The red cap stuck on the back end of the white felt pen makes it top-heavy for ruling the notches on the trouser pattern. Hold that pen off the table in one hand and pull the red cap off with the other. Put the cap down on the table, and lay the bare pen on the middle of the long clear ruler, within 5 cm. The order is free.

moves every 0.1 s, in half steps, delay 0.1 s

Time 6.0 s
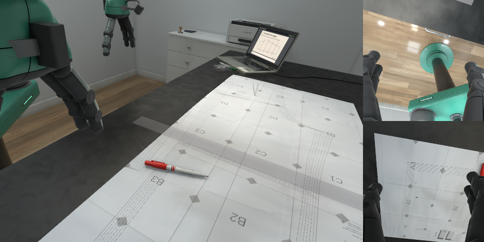C530 R467540296500600500527500596126t500425646i512574647m488574647e412456324 L452542434500600500473500404126t500575645i512426647m488426647e393454447

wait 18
R502502502 Lt500499500i500501500m500501500
R511508513t500506500i500494500m500494500 Lt500494500i500506500m500506500
R522514525t500512500i500489500m500489500 Lt500488500i500512500m500512500
R538524540500498500500i500489500m500489500 Lt500488500i500512500m500512500
R549532553t500510499i500490499m500490499 Lt500490500i500511500m500511500
R554538559500498500500t500507500i500489500m500489500 Lt500493500i500511500m500511500
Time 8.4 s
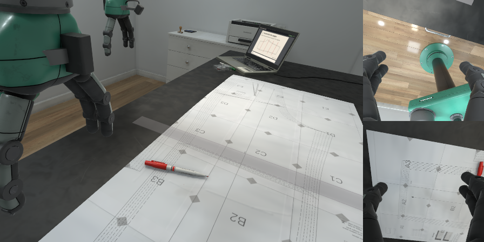C530 R473544302500600500526500596109t500436646i512562647m488562647e418459328 L452542434500600500473500404108t500563646i512438647m488438647e393454447

R554538561500496500500t500506500i500489500m500489500 Lt500495500i500511500m500511500
R554540559t500505500i500488500m500488500 Lt500495500i500511500m500511500
R556542562500496498500t500506500i500489499m500489499 Lt500494500i500511498m500511498
R556546560t500507500i500489494m500489494 Lt500493499i500511493m500511493
R554546559500496498500t500508500i500488489m500488489 Lt500492499i500512488m500512488
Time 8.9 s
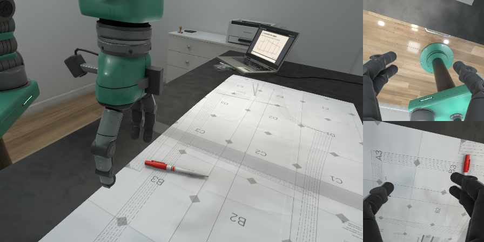C530 R487554318499600500523500597083t500446646i512546646m488546646e431467337 L452542434500600500473500404082t500554646i512455646m488455646e393454447

R553548557t500509499i500487485m500487485 Lt500491498i500513486m500513486
R549552555500498500500t500509495i500489489m500489489 Lt500491495i500511490m500511490
R549556555500496500500t500509492i500490494m500490494 Lt500491492i500511495m500511495
R547556555t500509489i500490498m500490498 Lt500490488i500508498m500508498
R543556547502498498500t500512488i500494500m500494500 Lt500488488
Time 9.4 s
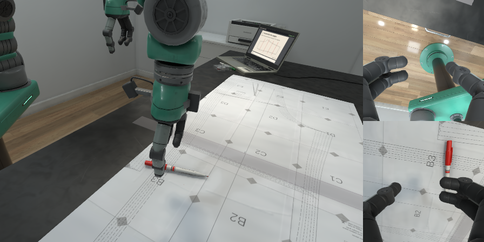C530 R501568333499600499521501598051t500460640i512528631m488528631e444478345 L452542434500600500473500404050t500540639i512473631m488473631e393454447

R540554541502498498500t500510491i500495500m500495500 Lt500490492
R530546530t500508495 Lt500492496
R523540523t500506499 Lt500494499i500501500m500501500
R513534517t500505500 Lt500495500
R507524510t500504500
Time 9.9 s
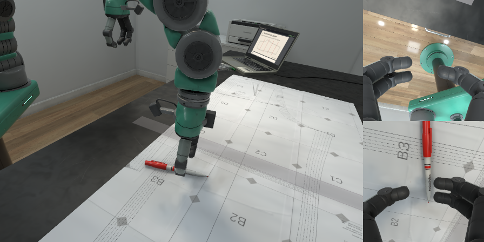C530 R510581342500600500520500598032t500473630i512521631m488521631e452487349 L452542434500600500473500404032t500526629i512477630m488477630e393454447

R504512504t500506499i500497499m500497499
Rt500502500i500499500m500499500
R500500500t500502499i500498499m500498499
Rt500500501i500501500m500501500
hold
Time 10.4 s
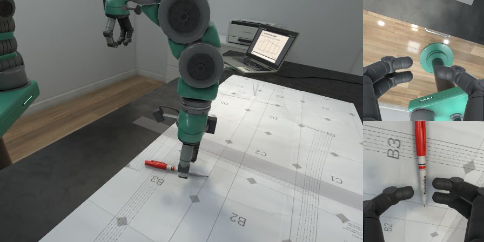C530 R510583343500600500520500598025t500478629i512520630m488520630e453488349 L452542434500600500473500404029t500524629i512477630m488477630e393454447

R500504500
R500510500
R500512500498500498500t500500499
R500512500t500501499
R500510500t500505498i500497499m500497499
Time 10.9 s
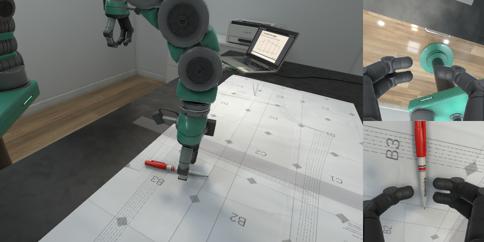C530 R510585343501600500520500598026t500478630i512521630m488521630e453488350 L452542434500600500473500404029t500524629i512477630m488477630e393454447

R500512500t500502500i500498500m500498500
R500512500t500505498i500496499m500496499
R498512500t500499501i500500501m500500501
R498512500t500502499i500498499m500498499
R498512500t500498501i500501501m500501501
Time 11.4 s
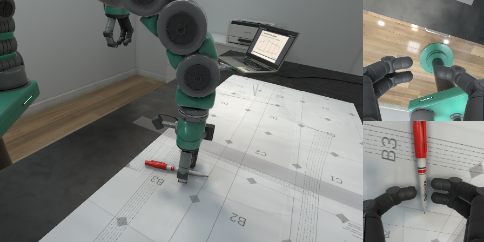C530 R510588343501600500520500598020t500482629i512518630m488518630e453490350 L452542434500600500473500404029t500524629i512477630m488477630e393454447

R500512500
R500512500i500501501
R500500500
hold
Rt500499501
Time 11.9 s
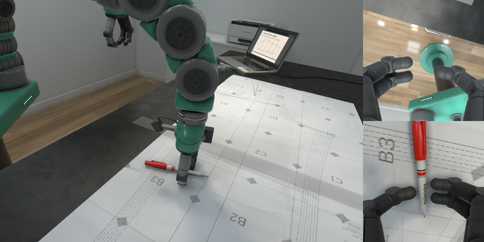C530 R510589343501600500520500598021t500481629i512518630m488518630e454490350 L452542434500600500473500404029t500524629i512477630m488477630e393454447

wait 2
Ri500501501
Rt500505500i500496500m500495500
hold
R498500500i500495500
Rt500503500i500496500m500495500
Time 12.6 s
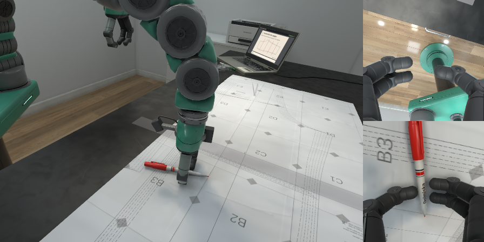C530 R510589343501600500520500598013t500485629i512515630m488514630e454490350 L452542434500600500473500404029t500524629i512477630m488477630e393454447

Rt500503500i500496500m500495500
Rt500503500i500496500m500495500
Rt500498500i500496500m500501500
Rt500499500i500500501m500499500
Rt500508496i500494497m500493497
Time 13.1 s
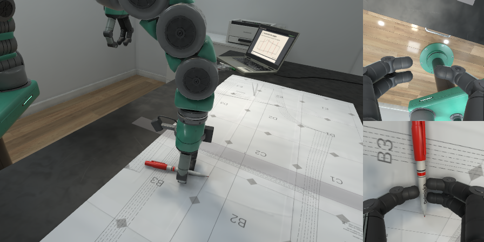C530 R510589343501600500520500598009t500485630i512510631m488512631e453490350 L452542434500600500473500404029t500524629i512477630m488477630e393454447

Rt500517489i500488492m500486492
Rt500523483i500482488m500481488
Rt500521484
hold
hold
R500482502 L515502489494500502500
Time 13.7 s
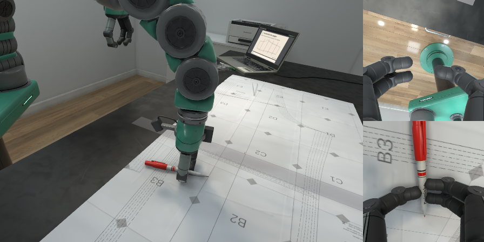C530 R510589343501600500520500598003t500489628i512509629m488509630e453490350 L452542434500600500473500404029t500524629i512477630m488477630e393454447

R500464508502500500500 L529504478486498503500
R497452520512500499500 L544508469478498505500
R494448532522500497500 L553508461474498504500
R493452542530500494500 L555512459470496506500
R493458548534500494500 L553512461468496506500
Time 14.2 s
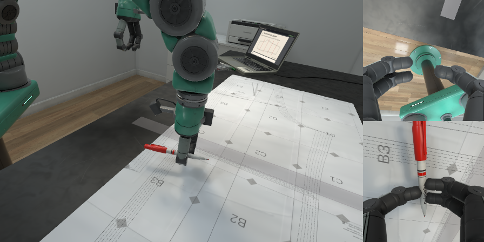C530 R509577350503599513520486597003t500489628i512509630m488509630e449483347 L464543425496598480475480405029t500524629i512477630m488477630e407460453

R491464552534500494500 L549512461468498506500
R489468553536500494500 L547516461468498506500
R489474555537500492500 L546514463468496506500
R488478557537498492500 L542516463468496506500
R488478561536498494500 L541518460468496506500
